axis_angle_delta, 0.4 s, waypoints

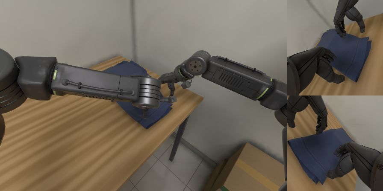R 550 -196 894, 3 2 -100, 67 74 4, 56, tips 13 5 105, 18 74 105, 4 74 105, -10 74 102, -23 76 91. L 478 -87 893, 4 0 -100, -100 -2 -4, 56, tips 13 -5 104, 18 -74 105, 3 -74 105, -10 -74 102, -23 -76 91. Base. Head -12 42. Camera 136 -19 1283, 72 -15 -67, -21 -98 0

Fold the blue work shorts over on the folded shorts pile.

right position: -0.8 -0.8 -6.5; rotation: 0.99 -0.12 0.02 0.6; gripper: 5.6; thumb: 0.0 0.0 0.0; index: 0.0 0.0 0.0; middle: 0.0 0.1 0.0; ring: 0.0 0.0 0.0; little: 0.0 0.0 0.0
left position: 0.1 -1.4 -6.3; rotation: -0.15 0.99 0.00 1.3; thumb: 0.0 0.0 0.0; index: 0.0 -0.1 0.0; middle: 0.0 0.0 0.0; ring: 0.0 0.0 0.0; little: 0.0 -0.1 0.0
base: 0.0 0.0 0.0
head: -0.1 -0.2
